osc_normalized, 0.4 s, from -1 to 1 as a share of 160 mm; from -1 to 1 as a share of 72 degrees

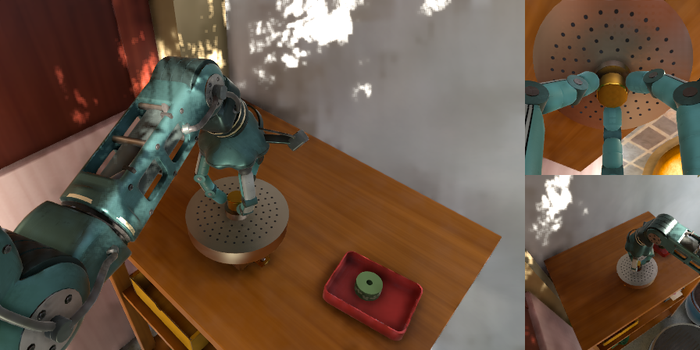R 474 104 118, 0 0 -100, -100 -8 0, 30, tips 0 -23 152, 20 12 152, -20 12 152. Camera 152 -213 583, 57 46 -68, 64 -77 0

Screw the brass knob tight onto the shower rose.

[0.002, 0.000, -0.005, 0.001, 0.006, -0.262, 0.86, 0.000, 0.048, -0.023, -0.066, -0.041, -0.033, 0.066, -0.043, -0.032]
